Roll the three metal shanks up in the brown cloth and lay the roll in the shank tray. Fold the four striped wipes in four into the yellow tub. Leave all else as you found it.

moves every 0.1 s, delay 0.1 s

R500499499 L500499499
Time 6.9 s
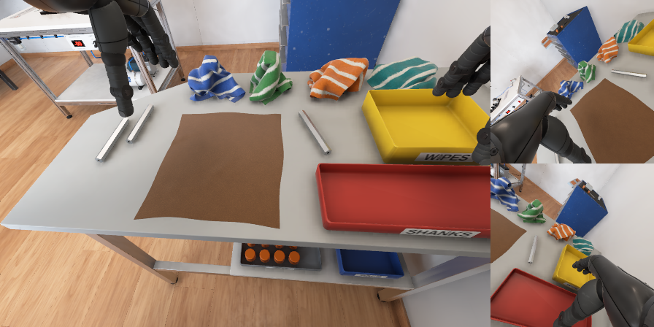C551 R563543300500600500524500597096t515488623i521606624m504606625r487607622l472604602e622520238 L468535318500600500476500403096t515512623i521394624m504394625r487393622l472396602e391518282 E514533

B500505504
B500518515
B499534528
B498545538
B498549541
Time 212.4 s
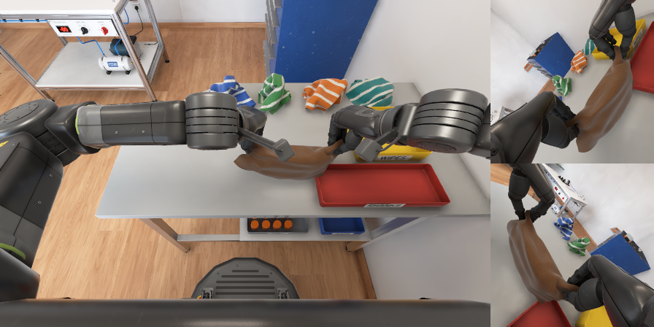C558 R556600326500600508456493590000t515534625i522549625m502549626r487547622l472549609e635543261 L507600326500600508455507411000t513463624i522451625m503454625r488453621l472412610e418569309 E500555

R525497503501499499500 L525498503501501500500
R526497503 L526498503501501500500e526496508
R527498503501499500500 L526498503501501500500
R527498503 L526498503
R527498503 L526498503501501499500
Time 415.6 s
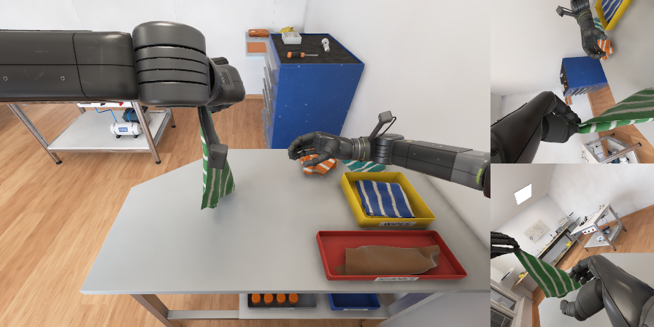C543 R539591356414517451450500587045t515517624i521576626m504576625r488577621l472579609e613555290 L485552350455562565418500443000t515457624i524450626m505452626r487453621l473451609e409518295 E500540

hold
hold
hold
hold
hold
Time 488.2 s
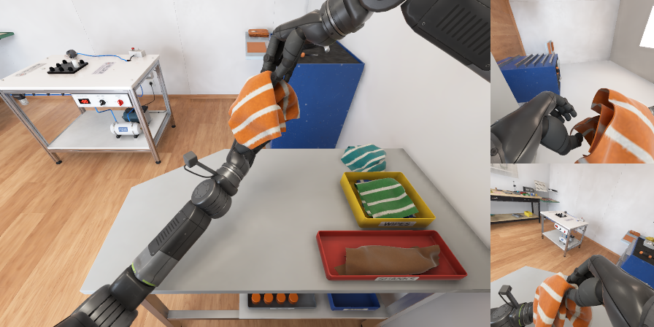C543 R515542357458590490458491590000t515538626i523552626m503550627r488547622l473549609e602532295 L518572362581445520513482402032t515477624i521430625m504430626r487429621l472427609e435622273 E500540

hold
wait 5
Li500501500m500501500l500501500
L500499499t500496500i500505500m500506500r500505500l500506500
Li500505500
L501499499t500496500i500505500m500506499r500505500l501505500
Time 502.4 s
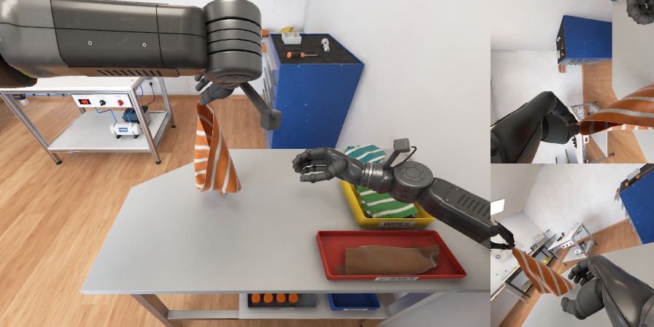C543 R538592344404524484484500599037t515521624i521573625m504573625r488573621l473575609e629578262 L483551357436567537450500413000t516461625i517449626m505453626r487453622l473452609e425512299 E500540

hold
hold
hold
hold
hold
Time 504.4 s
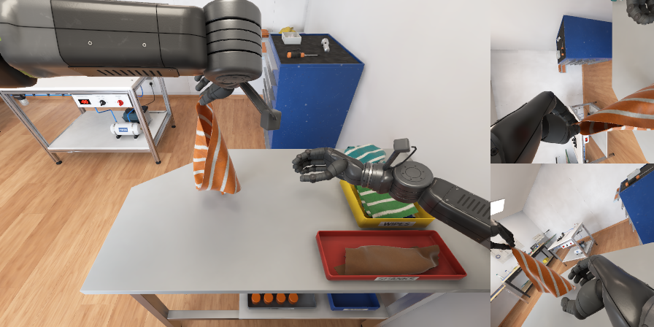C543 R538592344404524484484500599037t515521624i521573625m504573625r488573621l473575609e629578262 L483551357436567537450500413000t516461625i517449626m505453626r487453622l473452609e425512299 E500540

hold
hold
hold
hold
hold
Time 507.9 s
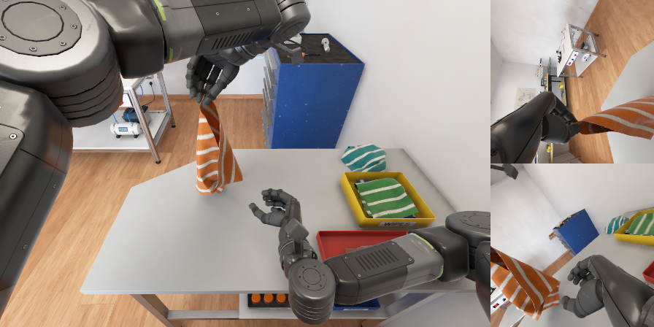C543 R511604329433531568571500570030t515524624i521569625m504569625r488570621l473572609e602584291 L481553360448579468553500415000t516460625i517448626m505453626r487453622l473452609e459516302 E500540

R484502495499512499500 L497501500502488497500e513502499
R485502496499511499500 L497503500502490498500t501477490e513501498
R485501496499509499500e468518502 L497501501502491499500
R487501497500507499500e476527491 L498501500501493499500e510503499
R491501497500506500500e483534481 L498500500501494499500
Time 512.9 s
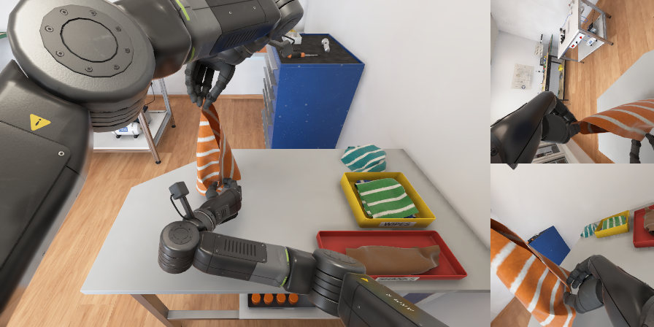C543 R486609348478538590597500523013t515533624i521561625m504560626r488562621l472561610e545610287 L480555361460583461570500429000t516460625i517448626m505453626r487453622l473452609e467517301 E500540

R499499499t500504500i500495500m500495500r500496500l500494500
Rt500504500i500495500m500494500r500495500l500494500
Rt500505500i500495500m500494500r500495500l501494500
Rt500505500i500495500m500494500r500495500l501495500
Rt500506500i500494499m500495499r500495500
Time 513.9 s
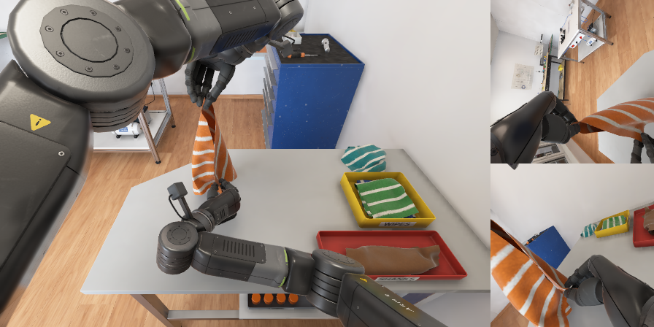C543 R486609348478538590597500523000t515538626i521552626m504550627r487547622l473549610e545610287 L480555361460583461570500429000t516460625i517448626m505453626r487453622l473452609e467517301 E500540

Rt503527489
hold
hold
hold
hold
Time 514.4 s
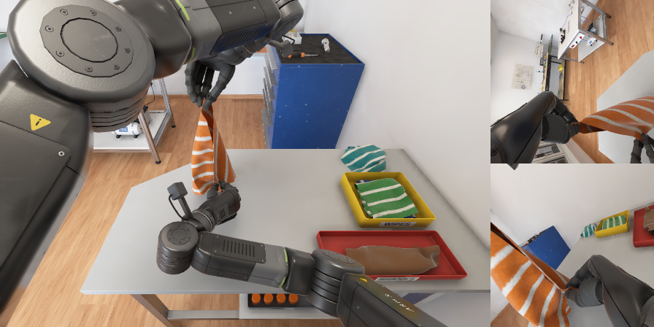C543 R486609348478538590597500523000t513538625i518551625m504549626r488547622l473549610e545610287 L480555361460583461570500429000t516460625i517448626m505453626r487453622l473452609e467517301 E500540

hold
hold
hold
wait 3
R503497498502498501500 L499498497
R506496497504495501500 L498497495501502499500
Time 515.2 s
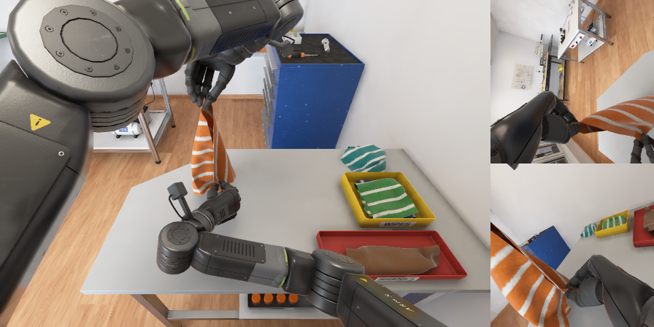C543 R486609348478538590597500523000t513538625i518551625m504549626r488547622l473549610e545610287 L480555361460583461570500429000t517460625i517448626m505453626r487453622l473452609e467517301 E500540

R509495496506492501500e523507497 L497496494502503498500
R510494495507489502500e528512491 L497495493502504497500
R512493494507487503500e533514487 L496495492502505497500
R514491494507486504500e537513486 L495494491503506497500
R515490494508485504500e542507489 L495494490503506496500
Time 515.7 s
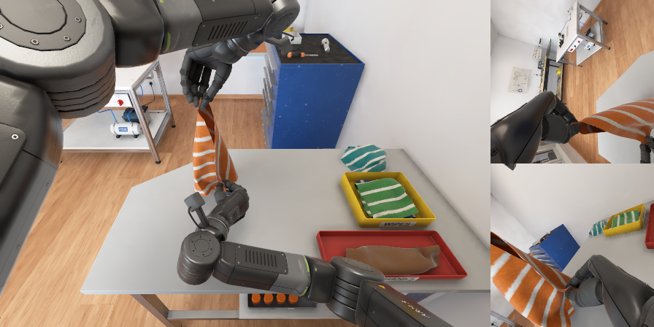C543 R489606346464528589593500538000t513538625i518551625m504549626r488547622l473549610e556614284 L479554359461585465566500425000t516460625i517448626m505453626r487453622l473452609e459512300 E500540

R515490494508484504500 L494494490503506496500
R516490494507483504500 L494495490503506496500
R515490494505483504500 L495496490503506496500
R514490494504483503500 L495496490502506496500
R513489495503483502500 L495497490502506496500
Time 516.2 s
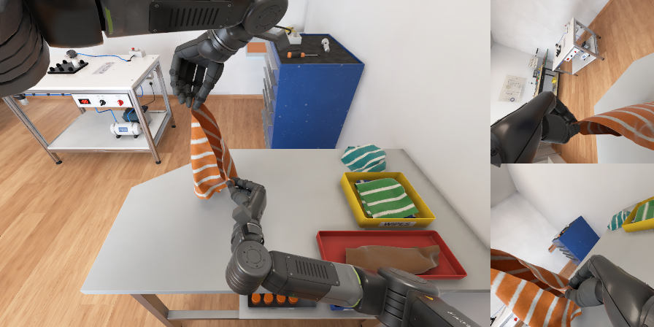C543 R496601343439515577578500562000t513538625i517551625m504549626r488547622l473549610e579614279 L476552355463589474558500418000t516460625i517448626m505453626r487453622l473452609e447505297 E500540

R512490495501484501500 L495498491502506497500
R512490496500484500500e542475498 L495498492502506497500
R511490496500483499500e542471498 L495499492502505497500
R511490497500481499500e542465499 L495498492502505496500
R511490496499481499500e540464497 L496499491501505496500
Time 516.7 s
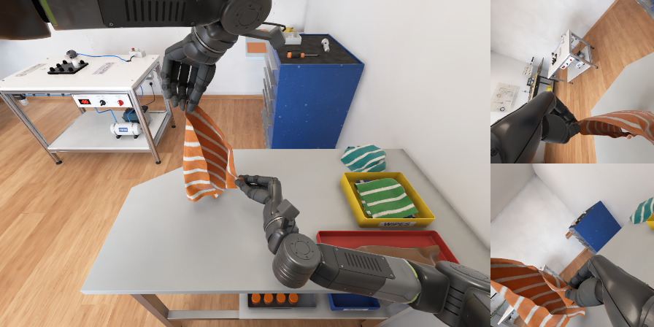C543 R501597340419513557557500582000t513538625i517551625m504549626r488547622l473549610e600604278 L474552351466592481549500413000t516460625i517448626m505453626r487453622l473452609e437502294 E500540

R511489497499481498500 L496499491501505496500
R510489497500480498500 L496499491501505497500
R510489497500480498500e529458495 L495498491502506497500
R510489497499482497500e525452500 L496499491502506496500
R510489497499483497500e519452501 L495499491502505496500
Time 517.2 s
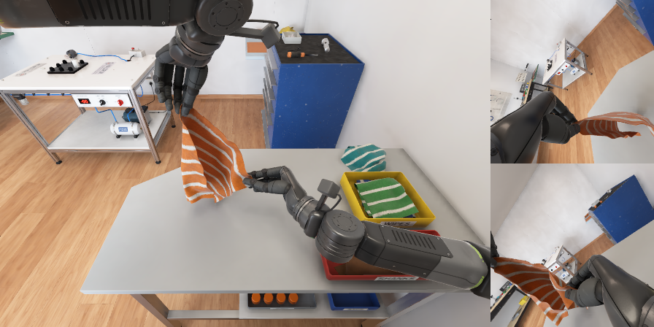C543 R506592337405515526526500597000t513538625i517551625m504549626r488547622l473549610e618585275 L472552348470594487540500408000t516460625i517448626m505453626r487453622l473452609e428501291 E500540

R509490497500484497500e515460499 L495500491501505496500
R509489496500486496500e511465498 L496499490501506496500
R509489496500487494500e508465499 L496500490501506496500
R508488496500488493500e506462500 L496500490501506496500
R508488495501489490500e504454501 L495501490501506496500
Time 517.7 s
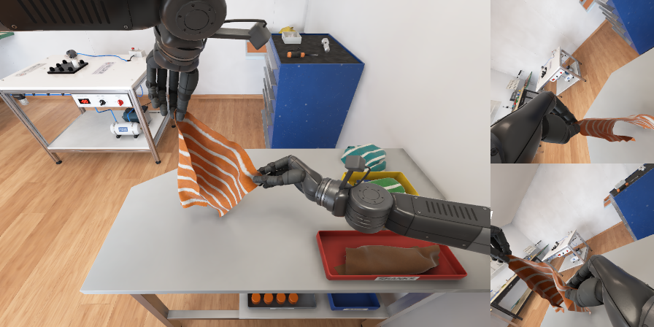C543 R511587335402522500500500600000t513538625i517551625m504549626r488547622l473549610e625565274 L471552344475597492531500405000t516460625i517448626m505453626r487453622l473452609e419501288 E500540

R508488495501489488500 L495503490501506495500
R508487495502489485500 L495504490501506495500
R507486495503490483500 L495504490501506495500
R507486495504491481500 L496505490501507495500
R507486495505492481500e485443496 L496505489501507495500
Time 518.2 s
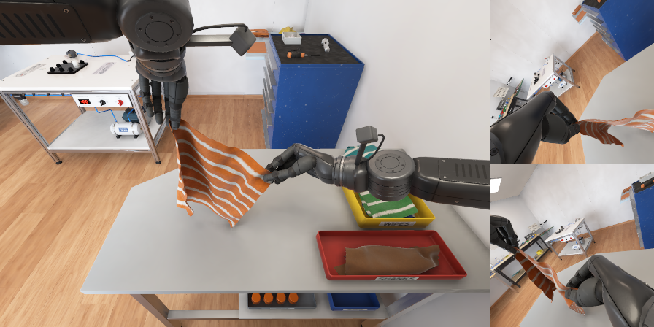C543 R516582332411542483481500598000t513538625i517551625m504549626r488547622l473549610e625539275 L469554339482598496521499402000t516460625i517448626m505453626r487453622l473452609e409503285 E500540

R506487494505494481500e483447493 L497506489501506496500
R506488494505496482500e481450491 L498505489501506496500
R505488494505498483500e479453490 L498505490500506496500
R505488493505499483500e482461488 L498506491500506495500e484512496
R504489493505500483500e486470487 L499507491500506495500
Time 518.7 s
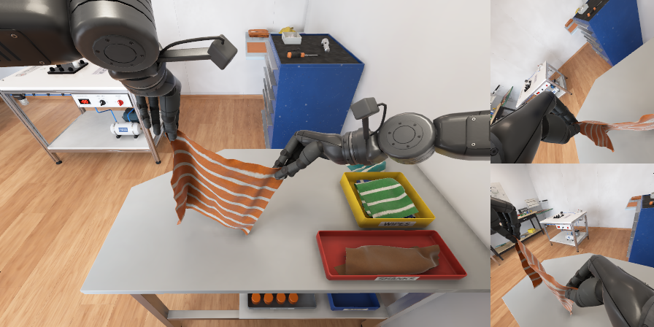C543 R520578330431569480472500596000t513538625i517551625m504549626r488547622l473549610e616513271 L468557335490599499509500400000t516460625i517448626m505453626r487453622l473452609e401507282 E500540

R505489494505501483500e487475487 L499508490500506496500
R505489494505502483500e485474487 L499507490500506496500
R504489494505503483500e482473488 L499507490500506495500
R503490493504504482500e481475489 L499508490500506495500
R503490494504504482500e482478490 L499509491500505496500
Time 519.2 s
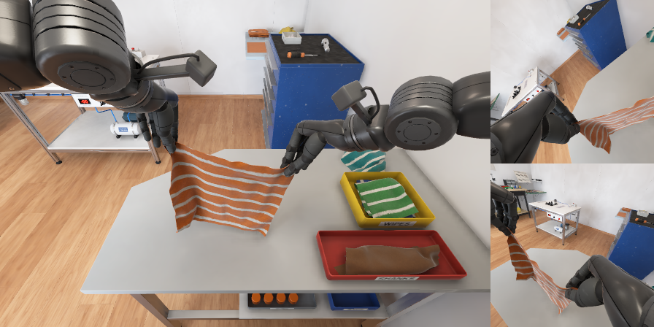C543 R524573327454588488475500597000t513538625i517551625m504549626r488547622l473549610e608498265 L468561330498600500499500400000t516460625i517448626m505453626r487453622l473452609e393513279 E500540

R503490494504505483500e484483492 L499508492500505496500
R503491495504504485500e486487495 L500507492500505496500
R503492495503504486500e489491499 L500507492500505497500
R503493496502504488500e490494501 L500506494500504497500
R502495497501504490500e491495502 L500505495499503498500
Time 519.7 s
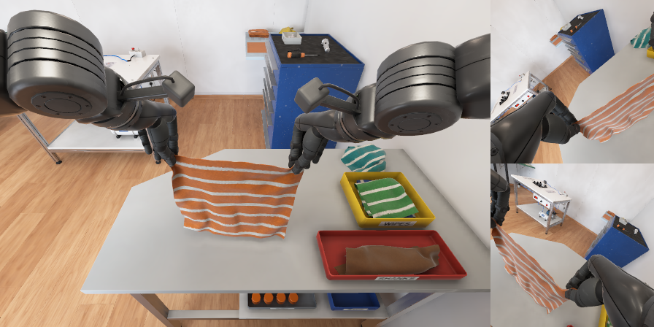C543 R527569325480598497482500598000t513538625i517551625m504549626r488547622l473549610e601490262 L468566326504600500490500401000t516460625i517448626m505453626r487453622l473452609e388518277 E500540

R501496498501503492500e492496502 L500504496499503498500
R501498498501502495500e495498502
R501499499
hold
hold
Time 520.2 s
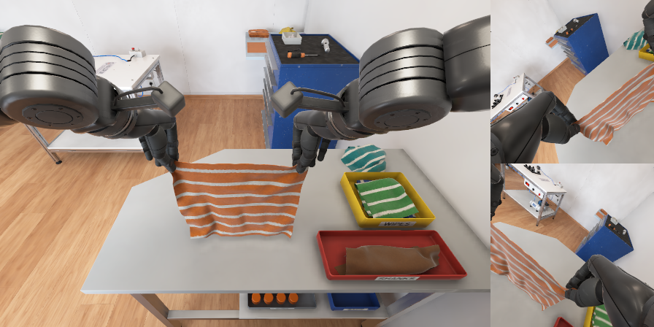C543 R528568324492600499487500599000t513538625i517551625m504549626r488547622l473549610e598489262 L468568325507600498486499401000t516460625i517448626m505453626r487453622l473452609e386520276 E500540

hold
hold
R501500500 L501499501
hold
hold
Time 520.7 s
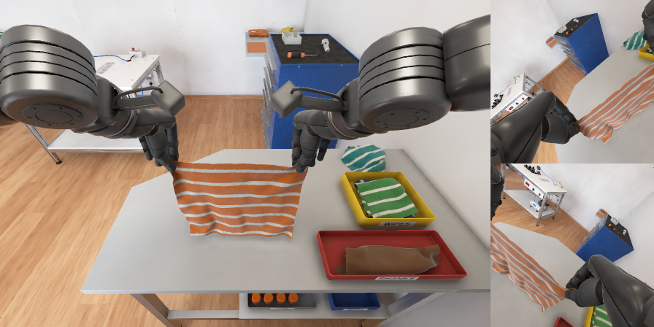C543 R528568324492600499487500599000t513538625i517551625m504549626r488547622l473549610e598489262 L468568325507600498486499401000t516460625i517448626m505453626r487453622l473452609e386520276 E500540

hold
hold
hold
hold
hold
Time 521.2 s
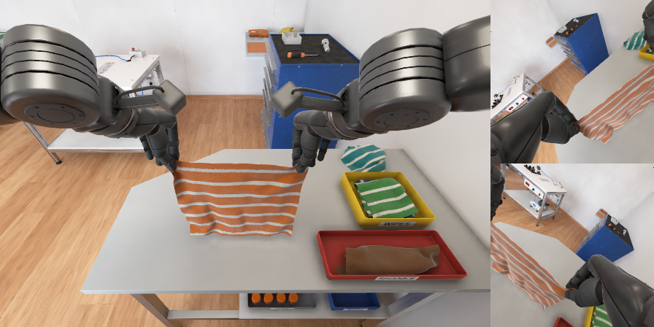C543 R528568324492600499487500599000t513538625i517551625m504549626r488547622l473549610e598489263 L468568325507600498486499401000t516460625i517448626m505453626r487453622l473452609e386520276 E500540

hold
hold
hold
hold
hold
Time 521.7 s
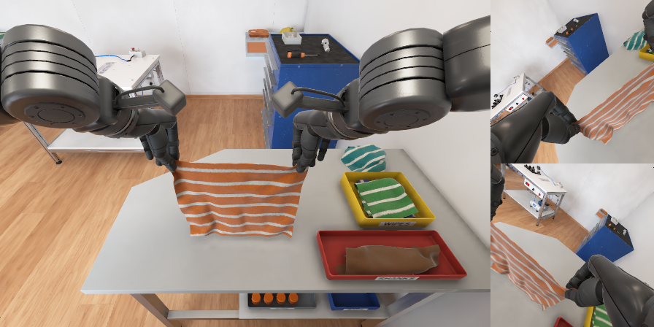C543 R528568324492600499487500599000t513538625i517551625m504549626r488547622l473549610e598489263 L468568325507600498486499401000t516460625i517448626m505453626r487453622l473452609e386520276 E500540

hold
R500505500 L500505500
R500510501500500499500e501505510 L500511501
R500515502e503511516 L500516502
R501516504500500499500e506515518 L500517504
R501516508e506518520 L500516508
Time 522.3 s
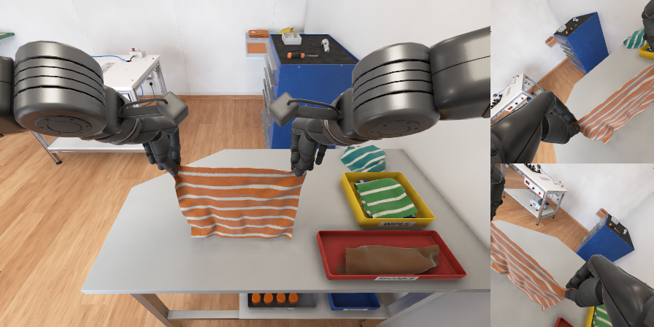C543 R528571325492600499487500599000t513538625i517551625m504549626r488547622l473549610e598491266 L468571326507600498486499401000t516460625i517448626m505453626r487453622l473452609e386522277 E500540

R500513513499500500500e506520522 L501514513499500500500
R501512520498500500500e505522523 L501512520
R501511526498500500500e504524524 L500511525498500500500
R501511529498500500500e504529526 L500511529497500500500
R500511530498500500500e503529525 L500510530
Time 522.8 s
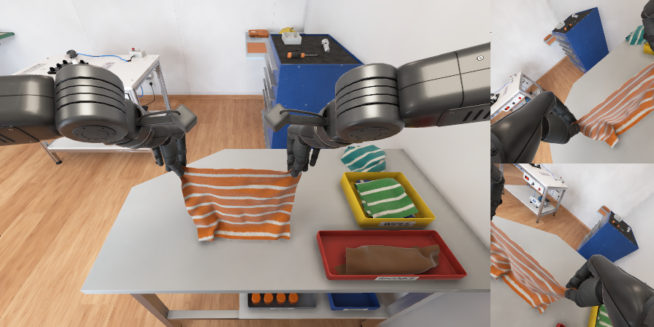C543 R528578332493600497487502599000t513538625i517551625m504549626r488547622l473549610e601501277 L468579332507600497486498401000t516460625i517448626m505453626r487453622l473452609e388525281 E500540

R501512529498500500500e499523521 L501511529499500500500
R501512527 L500512527
R500512524 L500513524500500500500
R500513523 L500513523
R500514523 L500514523
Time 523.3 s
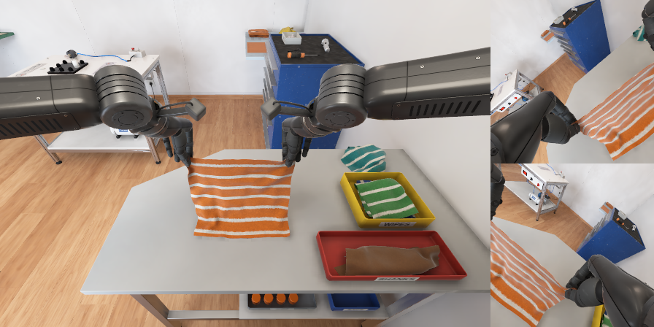C543 R528585346493600494487506599000t513538625i517551625m504549626r488547622l473549610e600512287 L468585347507600493486494401000t516460625i517448626m505453626r487453622l473452609e393528288 E500540

R501515524501500500500 L500515523
R501515523 L500515523501500500500
R501515522e490509511 L500514522502500500500
R500514520502500500500e490510511 L501514521
R500513520e494516511 L500514520
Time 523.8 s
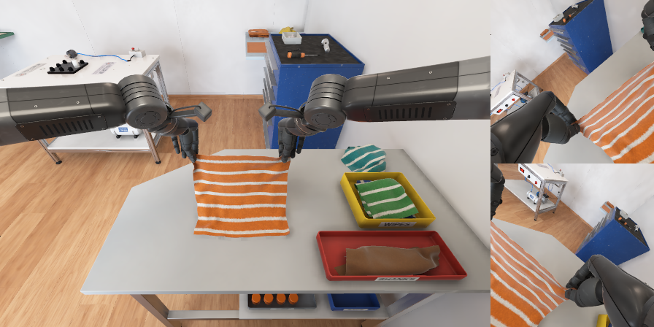C543 R528593359493600494487505599000t513538625i517551625m504549626r488547622l473549610e596518294 L469593359507600494485495401000t516460625i517448626m505453626r487453622l473452609e397533293 E500540

R500513519502500500500e498522511 L500513519502500500500e510506509
R501514519503500500500 L500513518504500500500
R500514517505500500500 L501512517505500500500
R500513516506500500500 L500513516505500500500
R500510513505500500500 L500511513505500500500
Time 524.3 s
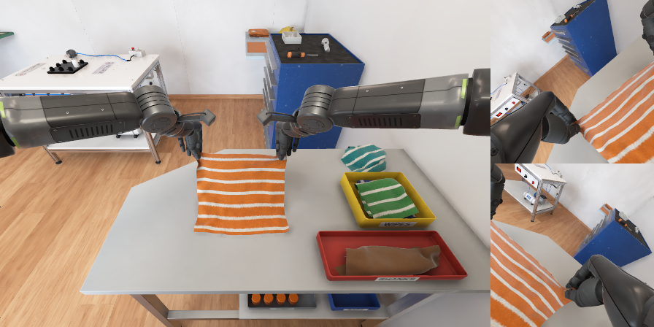C543 R528601370493600498487501599000t513538625i517551625m504549626r488547622l473549610e593526299 L469601371506600498485499401000t516460625i517448626m505453626r487453622l473452609e402537297 E500540

R500508510504500501500 L500508510505500500500
R500504505 L500503505
L500500501
R501498499501500500500
hold
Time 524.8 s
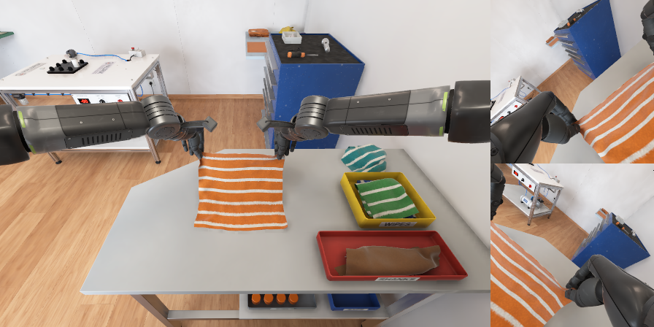C543 R528605375493600504487496599000t513538625i517551625m504549626r488547622l473549610e592530300 L469605376506600504485505401000t516460625i517448626m505453626r487453622l473452609e403540299 E500540

hold
hold
hold
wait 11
R501502494503501499500 L500502495503500500500
R501505488506501499500e508506498 L501505490506500500500
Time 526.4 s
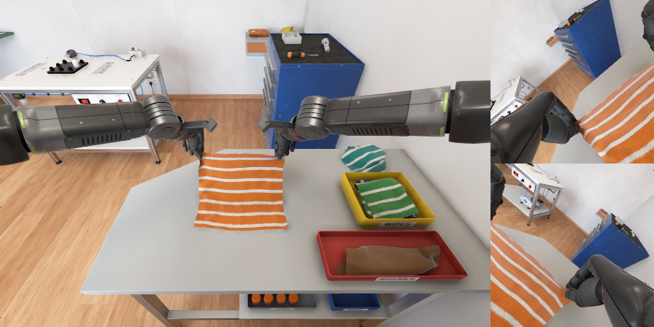C543 R528605375493600505487495599000t513538625i517551625m504549626r488547622l473549610e592530300 L469605376506600504486505401000t516460625i517448626m505453626r487453622l473452609e403540299 E500540

R502508482508500500500e518514495 L501508484508500500500
R502510479510500500500 L502510481510500500500
R502512476511500500500 L502512480511500500500e488512493
R501512476511500500500 L502512479511500500500e490514494
R501513476510500500500 L501513478510500500500e489516493
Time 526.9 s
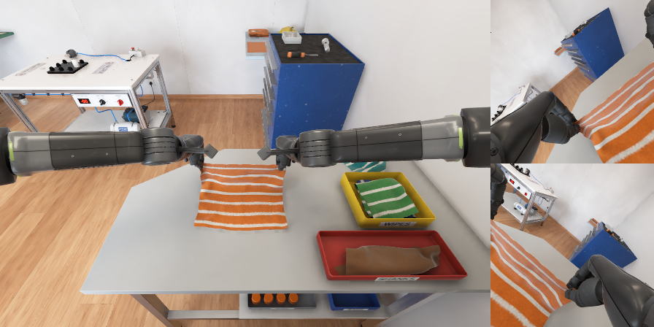C543 R529610366494598521487479597000t513538625i517551625m504549626r488547622l473549610e599536298 L469610368506598520486521403000t516460625i517448626m505453626r487453622l473452609e398544296 E500540

R500515476509500500500 L500515476509500500500e488520492
R499515475509499500500 L500514476509500500500e489521492
R500517474509499500500 L500515475509500500500e491521493
R501517474509500500500 L500516474509500500500e493522493
R501517474509500500500 L500517474509500500500e494522493
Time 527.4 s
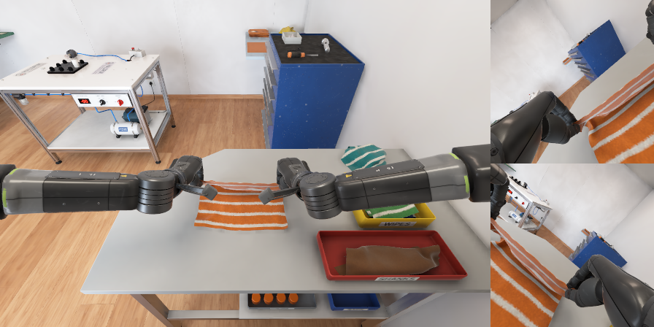C543 R529617356494594535487465593000t513538625i517551625m504549626r488547622l473549610e604546297 L469617358507594534486535407000t516460625i517448626m505453626r487453622l473452609e393554292 E500540

R500518475508500500500 L500518475509500500500e496523494
R500520475508500500500 L500520475509500500500
R500521476509500500500 L500521476509500500500
R499521477509500500500e499534497 L500521478509500500500
R500520480508500500500e500535494 L500519480507500500500
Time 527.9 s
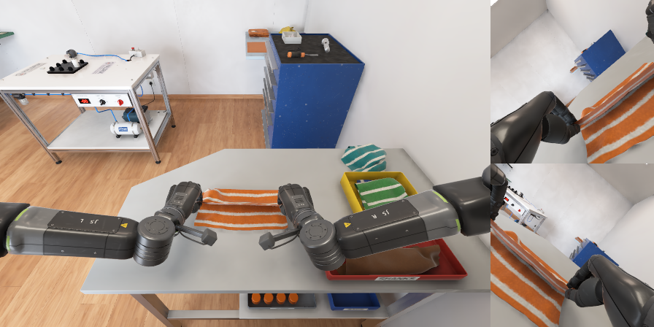C543 R529627343494586550487449585000t513538625i517551625m504549626r488547622l473549610e605559296 L469627345507586550486550415000t516460625i517449626m505453626r487453622l473452609e390566289 E500540

R500516483506500500500e502529493 L501515483505500500500
R501512487e500518496 L501511487503500500500
R501508491502500500500e498510498 L500508491502500500500
R500504495 L500504495
hold
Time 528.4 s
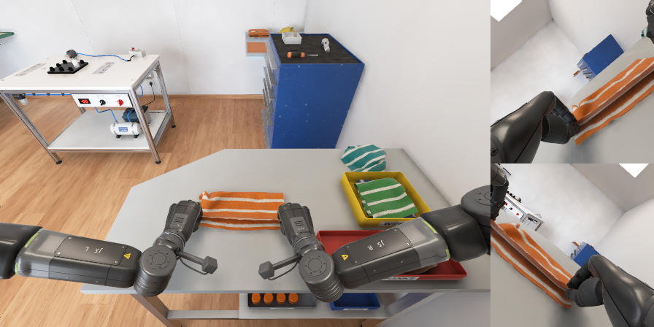C543 R529634337494582557487443581000t513538625i517551625m504549626r488547622l473549610e605571294 L469634339507583556486556419000t516460625i517449626m505453626r487453622l473452609e391574287 E500540

hold
L500499499
hold
L499499499
R500499499 L499499498
R500499498 L498499497
L498499496
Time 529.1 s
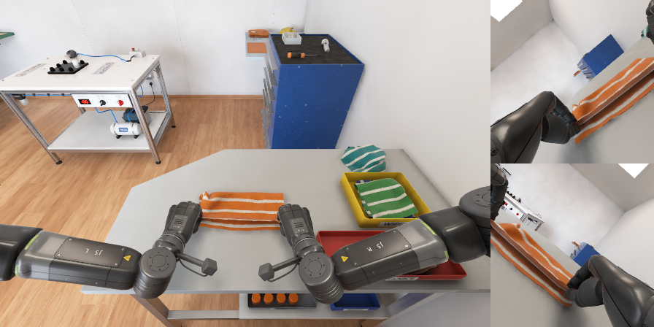C543 R529635336494582557487443581000t513538625i517551625m504549626r488547622l473549610e605572294 L469635339507583556486556418000t516460625i517449626m505453626r487453622l473452609e391575287 E500540

R500499498 L497499496
R501499498 L497499495
L497499495
L498499496
hold
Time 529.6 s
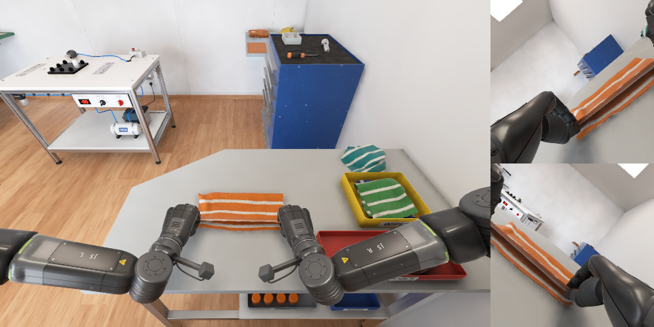C543 R529635336493582557487443581000t514538626i517551625m504549626r488547622l473549610e605572294 L468635337507583556486556418000t516460625i517449626m505453626r487453622l473452609e390575286 E500540

L499499499
R501499499
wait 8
Rt503525490i502488495m500494496r500501500l499501500 Lt501479492i503514495m500505497r500499500l499498500
R500498499t502512495i502497498m500502498r499508501l500504500 L499498499t500491496i503505498m500497499r500493501l499494501
R500497499t501497498i503509500m500511499r500512500l499515500 L499497499t498505499i502490501m499484501r499483502l499487501
Rt501489500i502511500m501512500r500514500l499518500 L500497500t497511500i500486500m499486501r500487500l500486500
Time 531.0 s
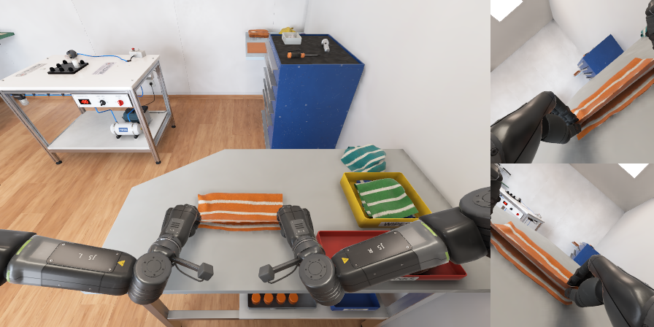C543 R529634336494582556487443581000t515540625i519553626m504552625r487551622l472552610e605572294 L467634336507583556486556418000t518461625i521449626m505452625r487449622l472448609e389575285 E500540

R501497500t500487500i502514500m500514500r501509499l500512500 L500497500t498511500i501484500m499487500r501492499
Rt500491501i501509500m500507501r500508500l501506499 Lt499508500i501490498m500494499r501495499l501493500
R500498499t500497500i500503500m500503500 L501498499t500503500i500496499l501495500
hold
Li500501500
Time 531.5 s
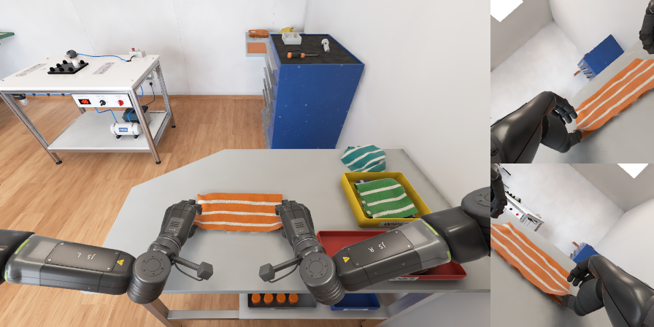C543 R529634336494582557487443581024t515528625i521566625m504566626r487565622l473567609e605572294 L467634337507583556486556418023t515472624i521434625m504435625r488435622l473433609e389574285 E500540

Lt500499500
hold
R500498498 L500497498
R500495497 L500495497
R501492495 L499492495
R502490493 L499490493
R502489492 L499488492e496494499
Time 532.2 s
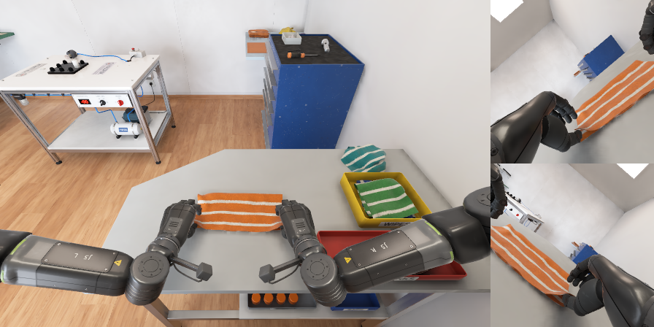C543 R529632334493582556487443581023t515528624i521565626m504566625r487566622l473568609e606571294 L467632335507583556486556418022t515472625i521435625m504435625r488434622l473432609e388574285 E500540

R501488492 L500488491e497493500
R501489492 L500489492
R501490494 L499491494
R501494496 L499494496
R500496498
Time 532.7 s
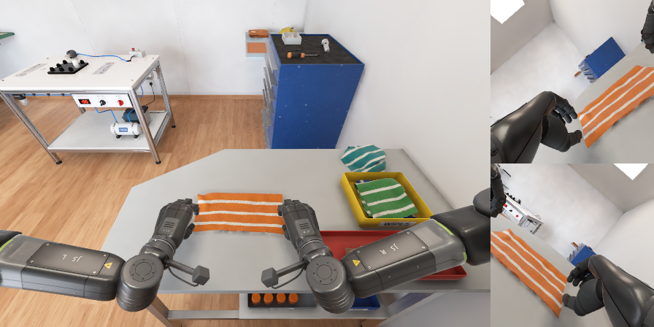C543 R529627331494582557487443581023t515528624i521565626m504566625r487566622l473568609e607569293 L467627332507583556486556418022t515472625i521435625m504435625r488434622l473432609e387571284 E500540

hold
hold
L501499499
Rt500498500i500502500m500502500r500502500l500503500 Lt500503500i500498500m500497500r500497500l500498500
R499497501498498500500t500492500i500508500m500508500r500508500l500508500e502491501 L499497499499501499500t500507500i500493500m500493500r500493500l500493500
R499494502497495500500t500492500i500509500m500508500r500508500l500509500e506485499 L497495500498501498500
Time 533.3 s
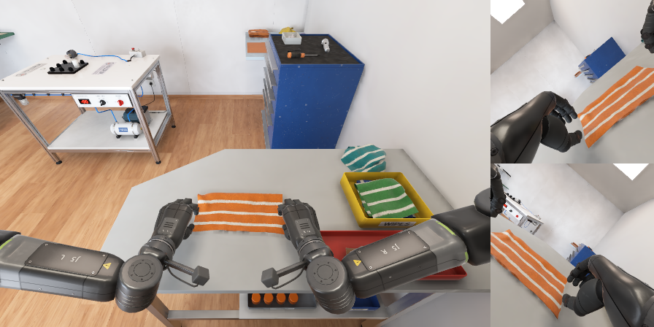C543 R529626331494582556487443581025t515527624i521566626m504567625r487567622l473569609e608569293 L467626332507583556486556418025t515473625i521434625m504433625r488433622l473431609e387571284 E500540

R498490504495491499500m500506500r500506500 L494492502497501498500
R497489505494489499500 L493491502495502497500
R495487507492487499500t500499500 L492488502494502496500
R495488506492486498500 L491487502494502495500
R494488507492485498500 L490487503494502495500
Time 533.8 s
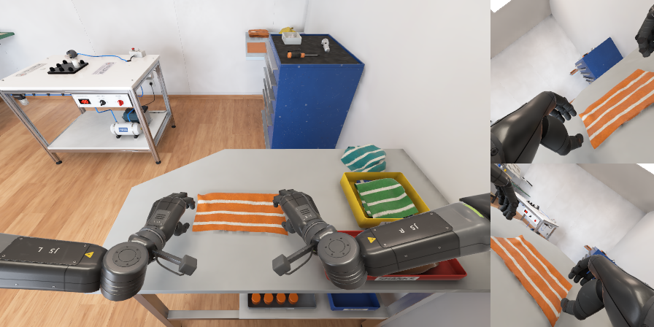C543 R527622333486588545471453583040t515520624i521575626m504574625r487575622l473577609e612559291 L464623332513586549487550415036t515478625i521428625m504428625r488427622l473425609e381566279 E500540

R493490507492485497500 L490488503494503495500
R492491508492484497500e504478496 L489488503494503495500
R492493508493484497500e501481498 L489488502494502495500
R491496508493485497500 L489489502494502495500
R489498507494485496500 L489489502494503495500
